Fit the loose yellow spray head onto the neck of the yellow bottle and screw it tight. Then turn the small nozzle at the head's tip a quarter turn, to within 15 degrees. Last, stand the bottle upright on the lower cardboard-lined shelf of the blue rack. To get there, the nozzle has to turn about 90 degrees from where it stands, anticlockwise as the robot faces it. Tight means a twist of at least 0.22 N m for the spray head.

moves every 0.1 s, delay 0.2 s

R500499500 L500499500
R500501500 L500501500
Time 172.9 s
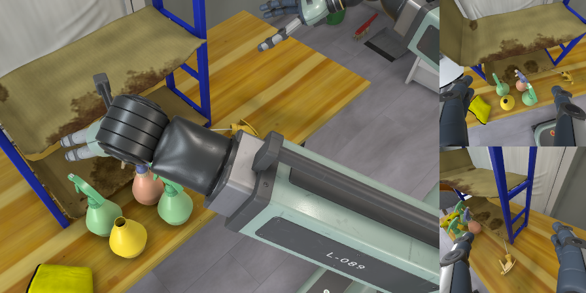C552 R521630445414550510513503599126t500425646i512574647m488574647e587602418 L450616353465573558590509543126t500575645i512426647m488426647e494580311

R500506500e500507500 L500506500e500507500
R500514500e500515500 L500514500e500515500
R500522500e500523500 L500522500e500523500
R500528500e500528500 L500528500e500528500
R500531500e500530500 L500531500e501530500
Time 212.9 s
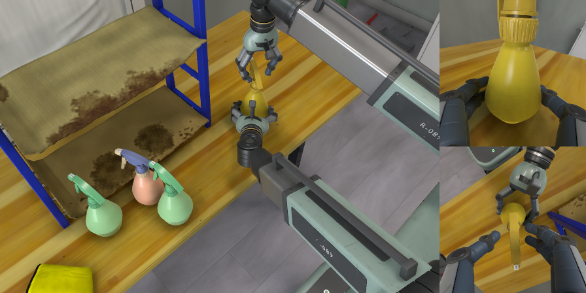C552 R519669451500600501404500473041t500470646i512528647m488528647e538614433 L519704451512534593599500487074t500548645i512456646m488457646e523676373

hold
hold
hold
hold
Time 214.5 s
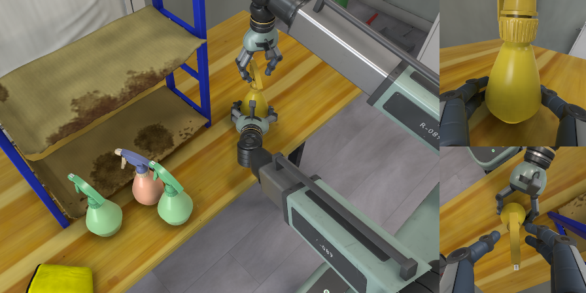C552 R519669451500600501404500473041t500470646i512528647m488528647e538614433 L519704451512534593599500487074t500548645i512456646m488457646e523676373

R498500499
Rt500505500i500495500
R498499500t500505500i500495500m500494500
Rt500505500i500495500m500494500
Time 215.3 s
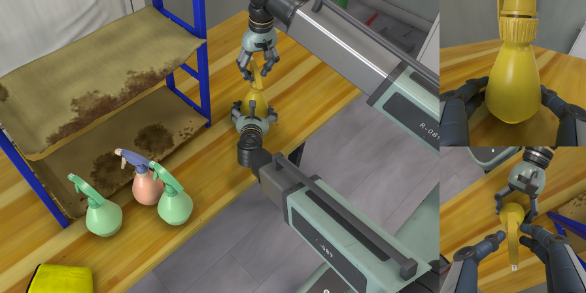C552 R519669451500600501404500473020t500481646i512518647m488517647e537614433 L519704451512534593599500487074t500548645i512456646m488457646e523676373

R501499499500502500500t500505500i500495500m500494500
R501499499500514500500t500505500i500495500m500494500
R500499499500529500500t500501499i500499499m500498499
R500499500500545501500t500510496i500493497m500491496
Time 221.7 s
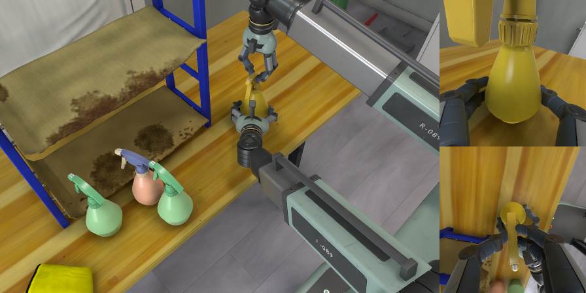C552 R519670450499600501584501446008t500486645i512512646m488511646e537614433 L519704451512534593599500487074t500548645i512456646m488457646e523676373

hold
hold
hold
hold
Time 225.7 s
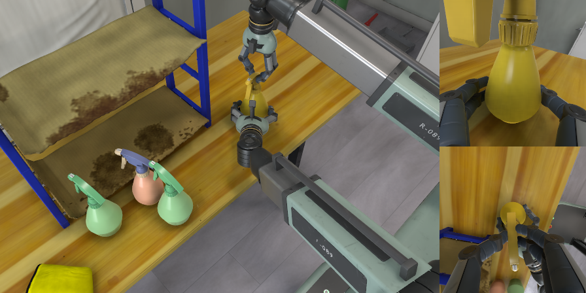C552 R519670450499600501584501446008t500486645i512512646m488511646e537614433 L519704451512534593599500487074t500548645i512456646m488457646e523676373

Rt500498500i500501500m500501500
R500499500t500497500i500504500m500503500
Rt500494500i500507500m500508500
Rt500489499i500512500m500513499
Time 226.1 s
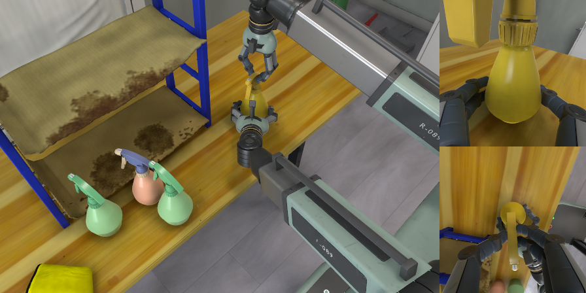C552 R519670450499600501584501446013t500483646i512514646m488513647e537614433 L519704451512534593599500487074t500548645i512456646m488457646e523676373

Rt500492500i500508500m500510500
Rm500506500
hold
hold
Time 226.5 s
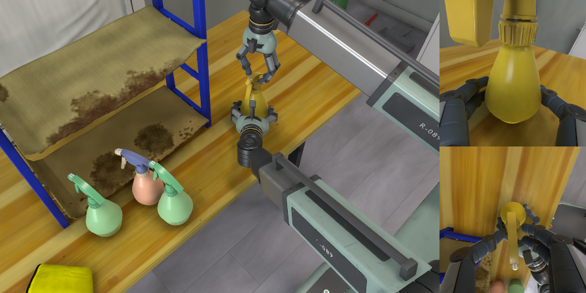C552 R519670450499600501584501446031t500475645i512523646m488523646e537614433 L519705451512534593599500487074t500548645i512456646m488457646e523676373

hold
hold
R501496500
R501488500
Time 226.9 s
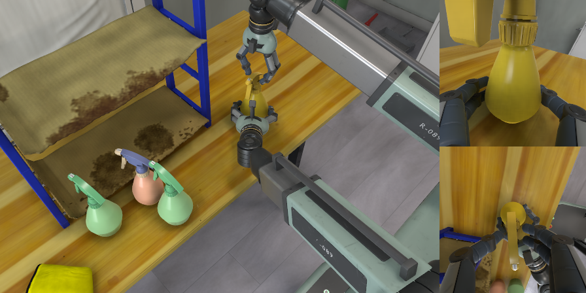C552 R519670450499600501584501446032t500475645i512524646m488524647e537614433 L519704451512534593599500487074t500548645i512456646m488457646e523676373

R500480500
R500475499
R500476499500496499500 L500499499500501500500
R500483499500483499500 L500499499500504500500
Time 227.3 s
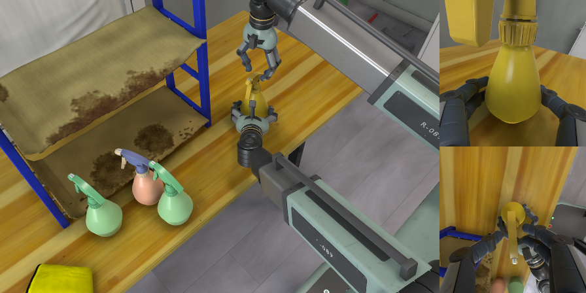C552 R519666451499600501584502446032t500475645i512524646m488524647e537612433 L519704451512534593599500487074t500548645i512456646m488457646e523676373

R500492500500466499500 L499499500500507500500
R500498500500449500500 L499499500500512500500
R500499500500439500500 L499499500500516500500
R500499500500434499500 L499499500500518500500
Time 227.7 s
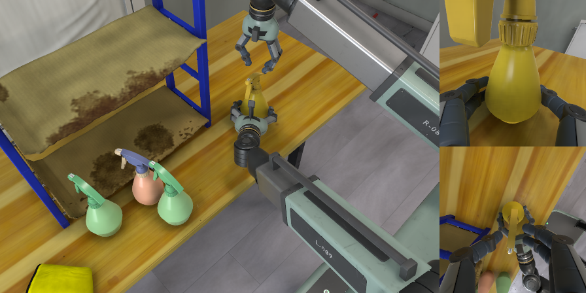C552 R519661450500600501597501476032t500475645i512524646m488524647e537607433 L519704451519534592598500480074t500548645i512456646m488457646e519676374

R500499499501432499500 L498499500500518500500
R500499499501431499500 L499499500500518500500
R501499499500431500500 L499498500500518500500
R501499500500431499500 L499498500500515500500
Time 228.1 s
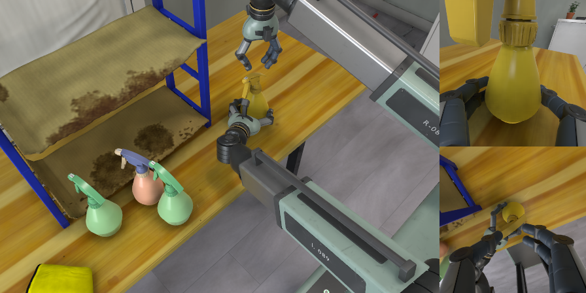C552 R519661450500600501590500543032t500475645i512524646m488524647e537607434 L519705451536534587593500462074t500548645i512456646m488457646e512677377

R501499500500431499500 L499499500500511500500
R500499500501431499500
R500499499501431500500
R500499500500431500500
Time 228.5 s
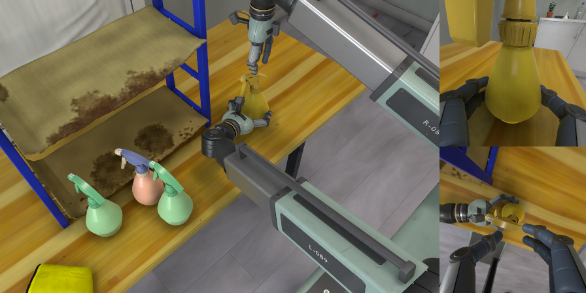C552 R519661450500600501530499595032t500475645i512524646m488524647e537607433 L519705451550534580585500447074t500548645i512456646m488457646e503677382

R500499500500431499500
R500499500500431499500
R500499499501431499500
R500499499501431499500 L500498499
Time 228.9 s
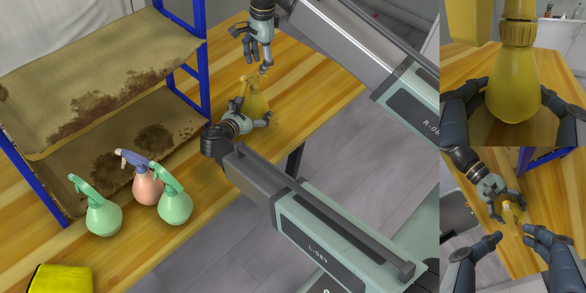C552 R519661450500600501443499582032t500475645i512524646m488524647e537607434 L519705451550534580584500447074t500548645i512456646m488457646e502677383

R500499500501431499500
R500499500500431499500
R500499500500431499500 L500499500
R501499500500431499500
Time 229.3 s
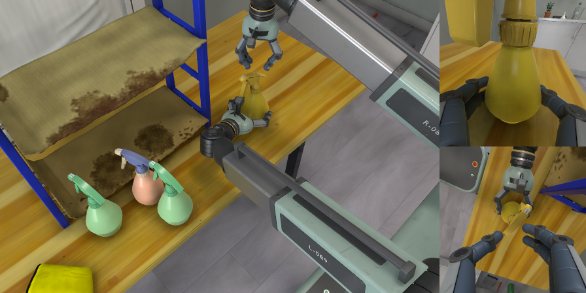C552 R519661450500600501401499514032t500475645i512524646m488524647e537607433 L519704451550534580585500447074t500548645i512456646m488457646e502677382

R501499500500431499500
R501499500500431499500
R500499499500431500500
R500499499501431500500
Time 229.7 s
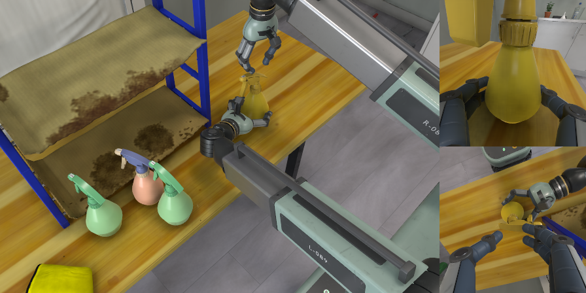C552 R519661450500600501416500446032t500475645i512524646m488524647e537607433 L519705451550534580585500447074t500548645i512456646m488457646e502677383

R500499500501431500500
R500499500501431499500
R500499500500433499500
R500499499500441499500
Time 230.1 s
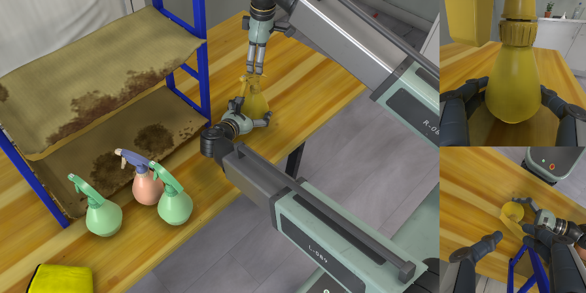C552 R519661450499600501492501400032t500475645i512524646m488524647e537607433 L519705451550534580585500447074t500548645i512456646m488457646e502677383

R500501499500452499500
R500504500501471500500
R500510500
R500517500
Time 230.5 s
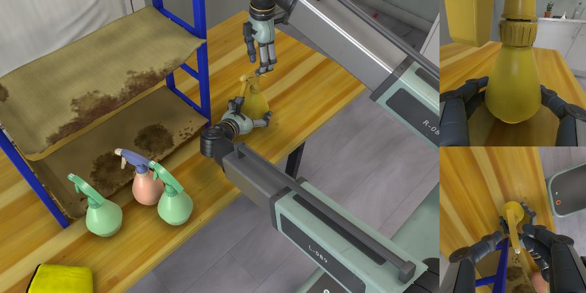C552 R519661450500600501547501412032t500475645i512524646m488524647e537607434 L519705451550534580585500447074t500548645i512456646m488457646e502677383

R500521500
R500519500500500500500
R500514500
hold
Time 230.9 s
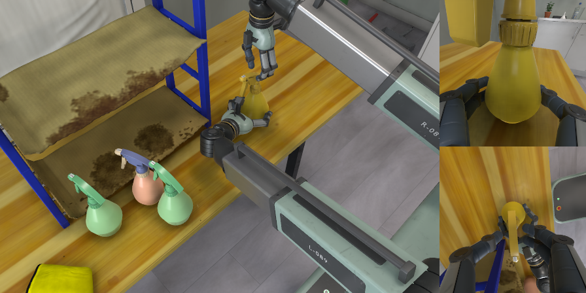C552 R519668450499600501553501415032t500475645i512524646m488524647e537613433 L519705451550534580585500447074t500548645i512456646m488457646e502677383

hold
hold
R501499499
hold
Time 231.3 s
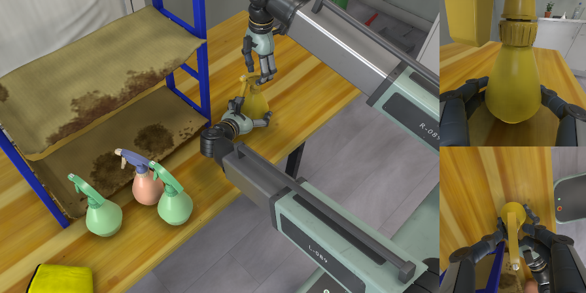C552 R519670451499600501553501415032t500475645i512524646m488524647e537614433 L519705451550534580585500447074t500548645i512456646m488457646e502677383

hold
R500499500
hold
hold
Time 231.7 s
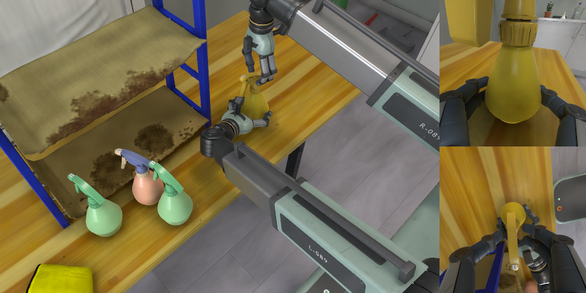C552 R519670450499600501553501415032t500475645i512524646m488524647e537614433 L519705451550534580585500447074t500548645i512456646m488457646e502677383

hold
hold
hold
hold
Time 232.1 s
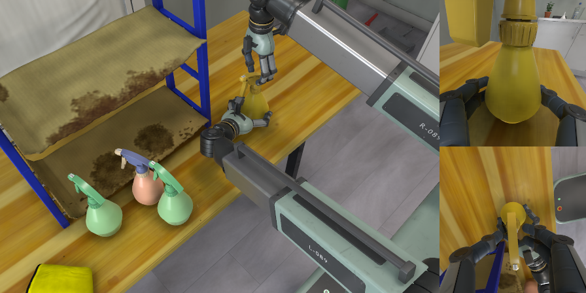C552 R519670450499600501553501415032t500475645i512524646m488524647e537614433 L519705451550534580585500447074t500548645i512456646m488457646e502677383

hold
hold
hold
hold
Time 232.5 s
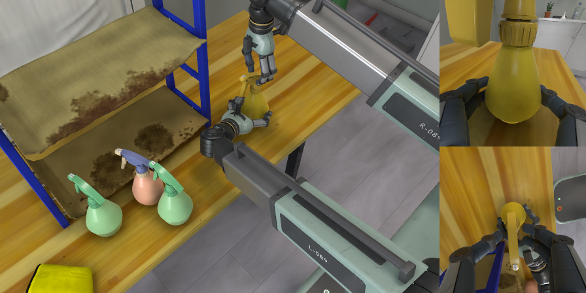C552 R519670450499600501553501415032t500475645i512524646m488524647e537614433 L519705451550534580585500447074t500548645i512456646m488457646e502677383

hold
hold
hold
hold
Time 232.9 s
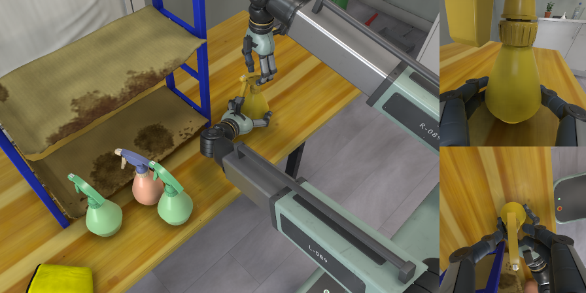C552 R519670450499600501553501415032t500475645i512524646m488524647e537614433 L519705451550534580585500447074t500548645i512456646m488457646e502677383

hold
hold
hold
hold
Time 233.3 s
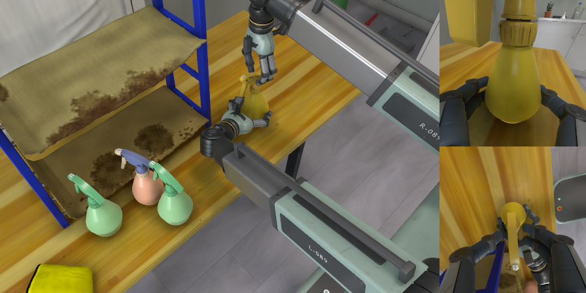C552 R519670450499600501553501415032t500475645i512524646m488524647e537614433 L519705451550534580585500447074t500548645i512456646m488457646e502677383

hold
hold
hold
hold
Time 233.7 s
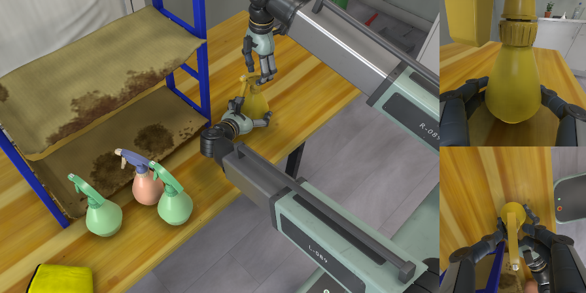C552 R519670450499600501553501415032t500475645i512524646m488524647e537614433 L519705451550534580585500447074t500548645i512456646m488457646e502677383

hold
hold
hold
hold
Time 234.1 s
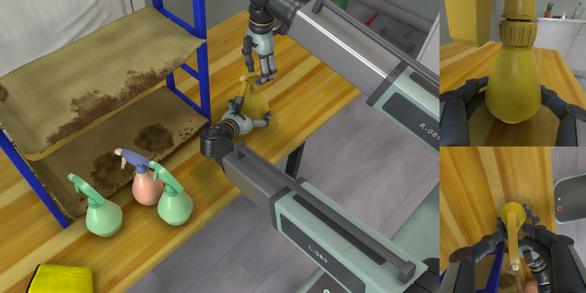C552 R519670450499600501553501415032t500475645i512524646m488524647e537614433 L519705451550534580585500447074t500548645i512456646m488457646e502677383

hold
hold
hold
hold
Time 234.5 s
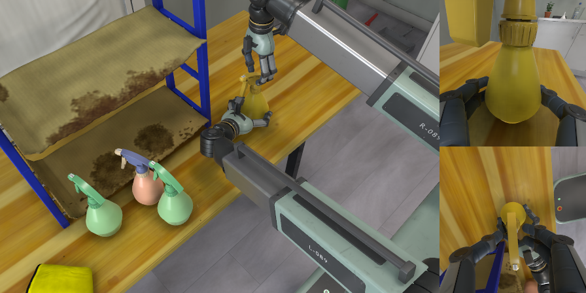C552 R519670450499600501553501415032t500475645i512524646m488524647e537614433 L519705451550534580585500447074t500548645i512456646m488457646e502677383

hold
hold
hold
hold
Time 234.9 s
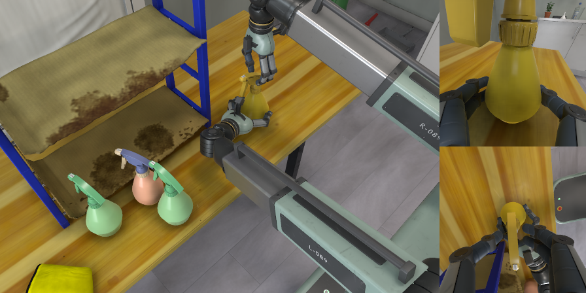C552 R519670450499600501553501415032t500475645i512524646m488524647e537614433 L519705451550534580585500447074t500548645i512456646m488457646e502677383

hold
hold
hold
hold
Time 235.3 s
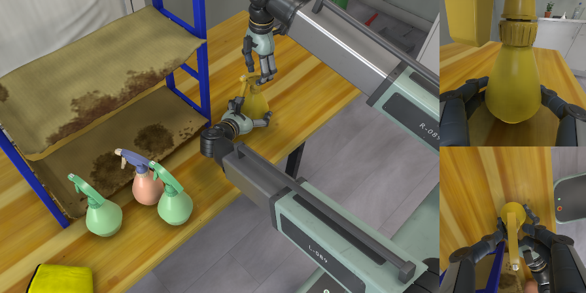C552 R519670450499600501553501415032t500475645i512524646m488524647e537614433 L519705451550534580585500447074t500548645i512456646m488457646e502677383

hold
hold
hold
hold
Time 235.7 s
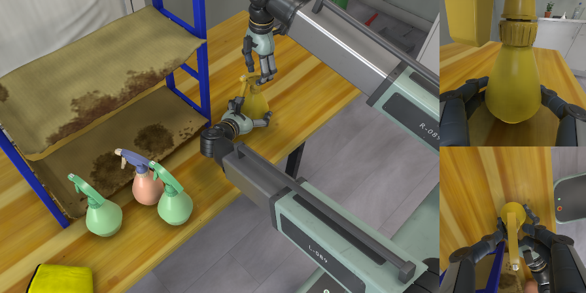C552 R519670450499600501553501415032t500475645i512524646m488524647e537614433 L519705451550534580585500447074t500548645i512456646m488457646e502677383

hold
hold
hold
hold
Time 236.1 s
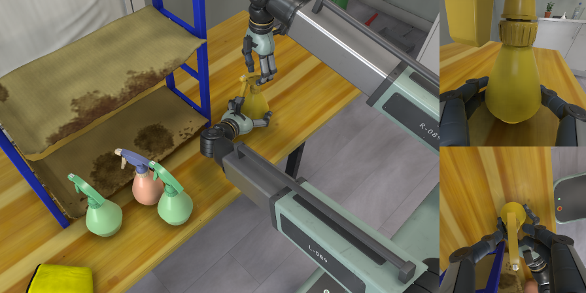C552 R519670450499600501553501415032t500475645i512524646m488524647e537614433 L519705451550534580585500447074t500548645i512456646m488457646e502677383

hold
hold
hold
hold
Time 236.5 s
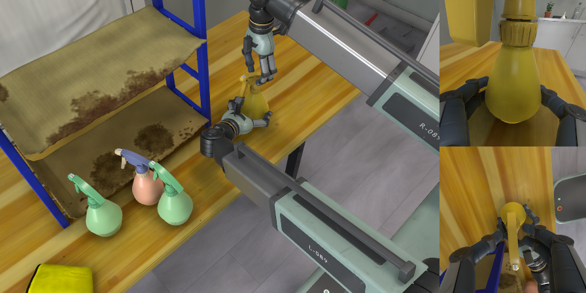C552 R519670450499600501553501415032t500475645i512524646m488524647e537614433 L519705451550534580585500447074t500548645i512456646m488457646e502677383

hold
hold
hold
hold
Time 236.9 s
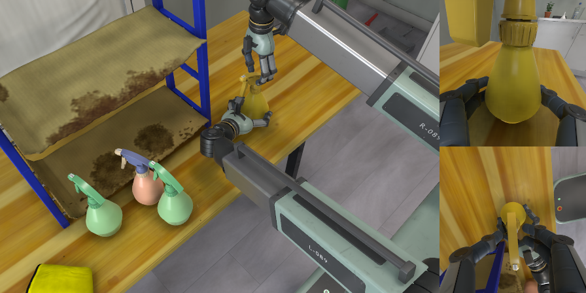C552 R519670450499600501553501415032t500475645i512524646m488524647e537614433 L519705451550534580585500447074t500548645i512456646m488457646e502677383

hold
hold
hold
hold
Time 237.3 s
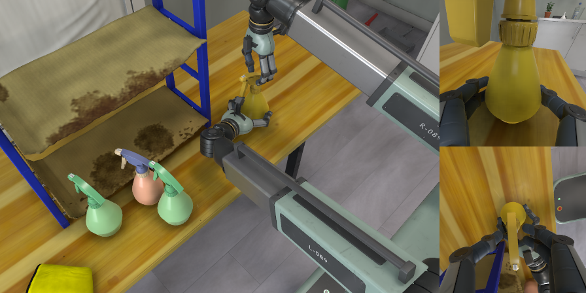C552 R519670450499600501553501415032t500475645i512524646m488524647e537614433 L519705451550534580585500447074t500548645i512456646m488457646e502677383

hold
hold
R500499499t500504500i500496500m500495500
hold
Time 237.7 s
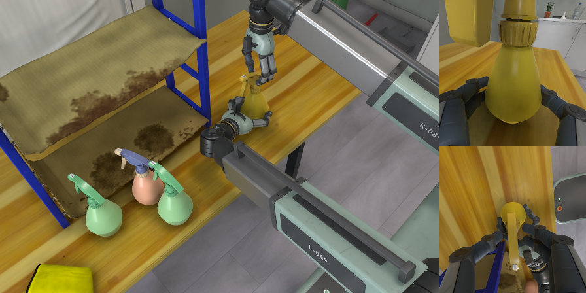C552 R519670450499600501553501415032t500475645i512524646m488524647e537614433 L519705451550534580585500447074t500548645i512456646m488457646e502677383

R499500499t500505500m500495500
Rt500504500i500496500m500495500
Rt500504500i500496500m500495500
Rt500504500i500496500m500495500
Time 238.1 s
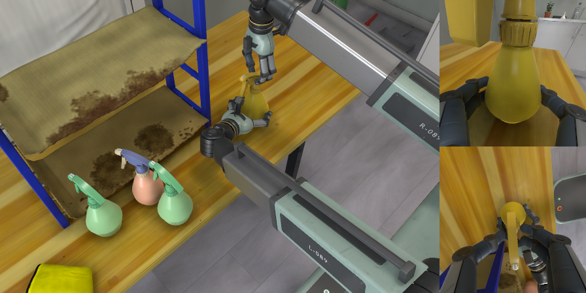C552 R519670450499600501553501415024t500479645i512520646m488519647e537614433 L519705451550534580585500447074t500548645i512456646m488457646e502677383

Rt500504500i500496500m500495500
R501499500500502500500t500504500i500496500m500495500
R501499500500514500500t500504500i500496500m500495500
R501499500500529500500t500499500i500496500m500499500
